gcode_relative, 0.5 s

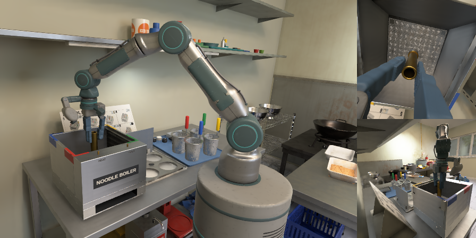R 436 458 232, 0 -1 -100, -15 99 -1, 27. Base. Camera -539 642 602, 82 -51 -27, -51 -86 6

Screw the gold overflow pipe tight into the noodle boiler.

G91 G1 X10.8 Y-6.7 Z-0.4 A0.2 B0.1 C-61.8 S1.4
